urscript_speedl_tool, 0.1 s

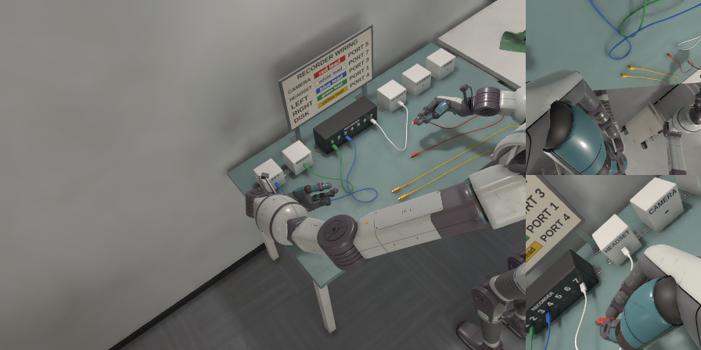R 340 1438 1271, -86 46 -21, -4 36 93, 0, tips 24 44 153, 24 68 155, 9 56 79. L -30 1345 930, 91 -41 3, -41 -91 -6, 11, tips 21 -36 153, 23 -80 155, 9 -54 93. Base. Camera 1560, -15 79 60, 98 19 0

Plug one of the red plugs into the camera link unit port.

speedl(in_tool([0.022, 0.054, -0.068, -0.04, 0.26, 0.62]), a=5) # right
rq_move(255) # right
set_thumb([0.000, 0.000, 0.000]) # right
set_index([0.000, 0.000, 0.000]) # right
set_middle([0.000, 0.000, 0.000]) # right
speedl(in_tool([0.000, 0.000, 0.000, 0.00, 0.00, 0.00]), a=5) # left
rq_move(232) # left
set_thumb([0.000, 0.000, 0.000]) # left
set_index([0.000, 0.000, 0.000]) # left
set_middle([0.000, 0.000, 0.000]) # left
set_base([0.000, 0.000, 0.00])
